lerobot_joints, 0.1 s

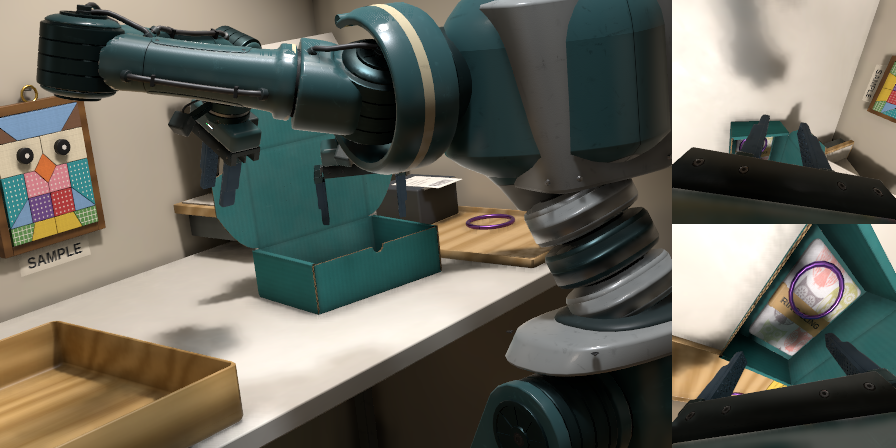R joints 69 5 -70 81 53 -104 95, 502 16 896, 20 -9 -98, 47 88 1, 110. L joints 124 64 -120 126 77 -73 -17, 447 272 993, 43 7 -90, 89 15 44, 40. Torso joints 365. Base. Camera -955 792 1273, 87 -43 -23, -47 -88 -12
{"right_j1.pos": 69.5, "right_j2.pos": 4.5, "right_j3.pos": -70.2, "right_j4.pos": 81.0, "right_j5.pos": 53.4, "right_j6.pos": -104.1, "right_j7.pos": 95.4, "right_grip.pos": 100, "left_j1.pos": 123.6, "left_j2.pos": 63.8, "left_j3.pos": -119.9, "left_j4.pos": 126.3, "left_j5.pos": 77.0, "left_j6.pos": -73.2, "left_j7.pos": -17.3, "left_grip.pos": 36, "t1.pos": 364.9, "forward.pos": 0.0, "left.pos": 0.0, "turn_left.pos": 0.0}

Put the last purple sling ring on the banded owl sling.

{"right_j1.pos": 68.2, "right_j2.pos": 13.4, "right_j3.pos": -68.3, "right_j4.pos": 87.6, "right_j5.pos": 54.4, "right_j6.pos": -104.8, "right_j7.pos": 91.8, "right_grip.pos": 100, "left_j1.pos": 123.6, "left_j2.pos": 63.8, "left_j3.pos": -119.9, "left_j4.pos": 126.4, "left_j5.pos": 77.0, "left_j6.pos": -73.2, "left_j7.pos": -17.2, "left_grip.pos": 36, "t1.pos": 364.9, "forward.pos": 0.0, "left.pos": 0.0, "turn_left.pos": 0.0}
